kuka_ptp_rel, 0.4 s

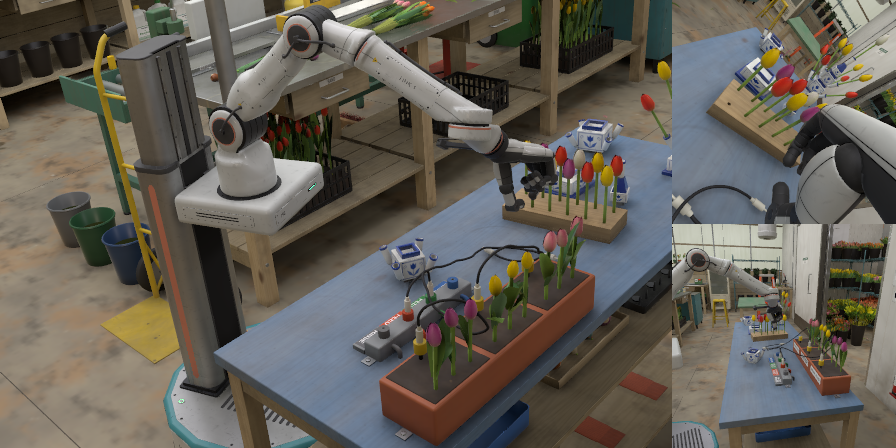R joints 6 40 80 -112 -56 83, 781 63 130, 24 -1 -97, 37 93 9, 13, tips 24 42 154, 25 90 157, 8 62 105, -14 57 94, -31 55 85. Torso joints 517. Base. Camera 1178 -1551 997, -43 77 -47, 89 44 -11

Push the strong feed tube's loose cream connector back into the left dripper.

PTP_REL {A1 -2.22, A2 -1.90, A3 6.32, A4 7.39, A5 21.16, A6 1.57}
GRIP(7.9)
SET_thumb({thumb_x 0.1, thumb_y 1.2, thumb_z -0.7})
SET_index({index_x 0.4, index_y -1.4, index_z -0.8})
SET_middle({middle_x 0.1, middle_y -0.4, middle_z 0.7})
SET_ring({ring_x -0.5, ring_y 0.4, ring_z 0.3})
SET_little({little_x 0.9, little_y -0.7, little_z -0.3})
